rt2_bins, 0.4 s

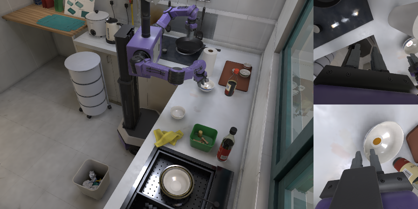R 493 -9 865, 19 23 -96, 61 73 30, 23. L 330 312 1080, 0 0 -100, 71 -70 1, 30. Base. Camera 461 -1331 1899, -17 69 -70, 97 25 2

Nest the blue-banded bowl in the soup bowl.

0 130 131 116 128 128 128 192 128 128 128 128 128 128 174 128 128 128
